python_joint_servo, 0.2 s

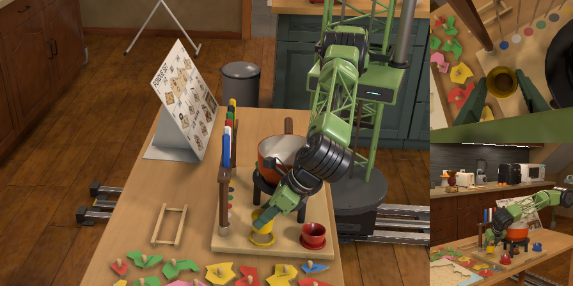R joints -8 71 35 -35 80 103, 1178 26 85, 3 -56 -83, -100 -5 0, 56. Torso joints 561. Base. Camera 2196 350 885, -80 -35 -49, -40 92 0
arm.servo_j([-0.145, 1.236, 0.608, -0.607, 1.399, 1.803])
arm.gripper.move(0.056)
torso.move(0.561)
base.move(0.000, 0.000, 0.000)

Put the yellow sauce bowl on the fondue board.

arm.servo_j([-0.145, 1.244, 0.613, -0.609, 1.389, 1.810])
arm.gripper.move(0.046)
